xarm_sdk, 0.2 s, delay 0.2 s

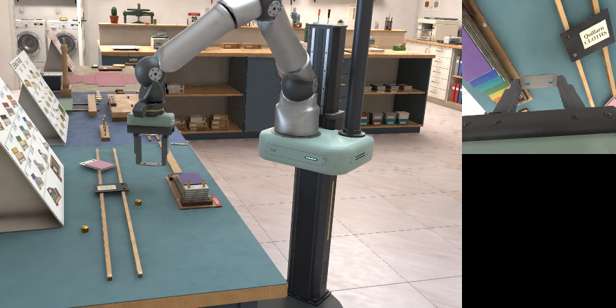R 619 -90 73, 0 1 -100, 52 -85 -1, 56. Camera 1544 837 471, -78 -57 -28, -60 80 4
arm.set_servo_cartesian([619.3, -90.3, 72.5, -179.7, -0.5, 31.4])
arm.set_gripper_position(429)

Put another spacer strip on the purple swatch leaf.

arm.set_servo_cartesian([633.0, 26.8, 81.2, -179.5, -0.8, 45.7])
arm.set_gripper_position(390)
